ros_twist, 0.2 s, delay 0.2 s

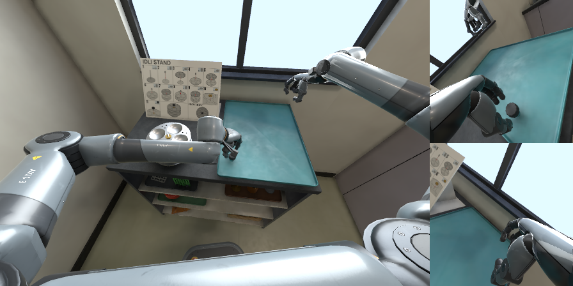R 675 -405 178, -1 17 -99, 100 6 0, 22, tips 17 20 107, 26 73 109, 6 43 74, -13 40 67. L 482 -106 62, 0 -1 -100, -71 71 -1, 43, tips 17 -17 123, 26 -76 124, 6 -76 125, -13 -40 67. Base. Head -5 50. Camera 127 -7 545, 64 -6 -77, -9 -100 0

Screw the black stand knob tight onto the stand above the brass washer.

right_twist: {linear: {x: 0.000, y: 0.000, z: 0.000}, angular: {x: 0.00, y: 0.00, z: 0.00}}
right_gripper: {position: 0.022}
right_thumb: {thumb_x: 0.000, thumb_y: 0.000, thumb_z: 0.000}
right_index: {index_x: 0.000, index_y: 0.000, index_z: 0.000}
right_middle: {middle_x: 0.000, middle_y: 0.000, middle_z: 0.000}
right_ring: {ring_x: 0.000, ring_y: 0.000, ring_z: 0.000}
left_twist: {linear: {x: -0.003, y: -0.007, z: -0.055}, angular: {x: 0.00, y: 0.00, z: 0.00}}
left_gripper: {position: 0.029}
left_thumb: {thumb_x: 0.000, thumb_y: -0.039, thumb_z: 0.000}
left_index: {index_x: -0.005, index_y: 0.039, index_z: -0.001}
left_middle: {middle_x: 0.000, middle_y: 0.041, middle_z: 0.000}
left_ring: {ring_x: 0.000, ring_y: 0.000, ring_z: 0.000}
cmd_vel: {linear: {x: 0.000, y: 0.000}, angular: {z: 0.00}}
head: {pan: 0.00, tilt: 0.00}
